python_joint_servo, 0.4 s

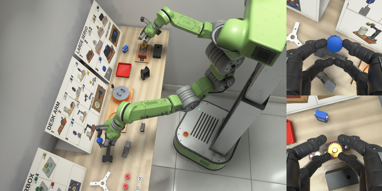R joints -21 -14 65 59 145 94 -107, 597 -28 128, 53 8 -85, 16 -99 0, 18, tips 18 -20 145, 18 14 145, -18 14 145, -18 -14 145. L joints 55 -8 58 66 153 102 -129, 415 638 154, 37 39 -85, 73 -68 0, 23, tips 18 20 146, 18 -19 146, -18 -7 142, -18 7 142. Torso joints 725. Base. Camera 14 884 1276, 28 -42 -86, -86 -51 -3
right.servo_j([-0.366, -0.249, 1.139, 1.033, 2.538, 1.639, -1.867])
right.gripper.move(0.018)
right.move_thumb(0.018, -0.020, 0.145)
right.move_index(0.018, 0.014, 0.145)
right.move_middle(-0.018, 0.014, 0.145)
right.move_ring(-0.018, -0.014, 0.145)
left.servo_j([0.956, -0.137, 1.018, 1.147, 2.669, 1.773, -2.246])
left.gripper.move(0.023)
left.move_thumb(0.018, 0.020, 0.146)
left.move_index(0.018, -0.019, 0.146)
left.move_middle(-0.018, -0.007, 0.142)
left.move_ring(-0.018, 0.007, 0.142)
torso.move(0.725)
base.move(0.000, 0.000, 0.000)

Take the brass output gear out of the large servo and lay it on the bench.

right.servo_j([-0.359, -0.200, 1.071, 0.994, 2.571, 1.563, -1.836])
right.gripper.move(0.025)
right.move_thumb(0.018, -0.021, 0.147)
right.move_index(0.018, 0.021, 0.147)
right.move_middle(-0.018, 0.020, 0.147)
right.move_ring(-0.018, -0.020, 0.147)
left.gripper.move(0.008)
left.move_thumb(0.018, 0.008, 0.142)
left.move_index(0.018, -0.004, 0.140)
left.move_middle(-0.018, -0.005, 0.142)
left.move_ring(-0.018, 0.004, 0.142)
